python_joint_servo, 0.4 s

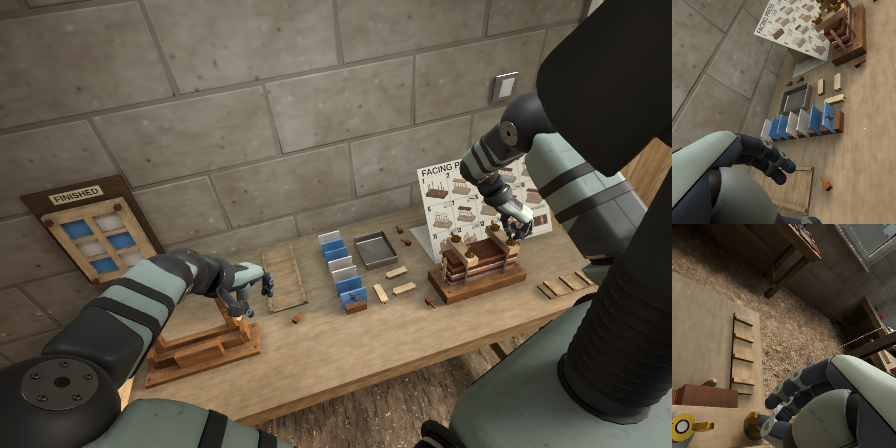R joints 132 4 -18 97 32 -57 106, 401 -428 180, 0 0 -100, -84 -55 0, 5, tips 16 32 103, 20 51 106, 4 47 103, -8 34 55. L joints 150 39 20 103 12 -33 -74, 511 211 273, 0 0 -100, -54 84 0, 41, tips 13 -12 105, 20 -66 105, 5 -66 105, -8 -34 55. Torso joints 749. Base. Camera 31 253 779, 71 -35 -61, -52 -85 -12
right.servo_j([2.305, 0.066, -0.317, 1.687, 0.552, -0.989, 1.845])
right.gripper.move(0.005)
right.move_thumb(0.016, 0.032, 0.103)
right.move_index(0.020, 0.051, 0.106)
right.move_middle(0.004, 0.047, 0.103)
right.move_ring(-0.008, 0.034, 0.055)
left.servo_j([2.613, 0.684, 0.355, 1.806, 0.214, -0.583, -1.287])
left.gripper.move(0.041)
left.move_thumb(0.013, -0.012, 0.105)
left.move_index(0.020, -0.066, 0.105)
left.move_middle(0.005, -0.066, 0.105)
left.move_ring(-0.008, -0.034, 0.055)
torso.move(0.749)
base.move(0.000, 0.000, 0.000)

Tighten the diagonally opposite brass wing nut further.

right.servo_j([2.465, -0.140, -0.352, 2.029, 0.351, -0.422, 1.348])
right.gripper.move(0.011)
right.move_thumb(0.013, 0.028, 0.105)
right.move_index(0.020, 0.052, 0.105)
right.move_middle(0.006, 0.051, 0.105)
left.servo_j([2.612, 0.683, 0.356, 1.806, 0.214, -0.582, -1.286])
left.move_index(0.020, -0.067, 0.105)
left.move_middle(0.005, -0.067, 0.105)
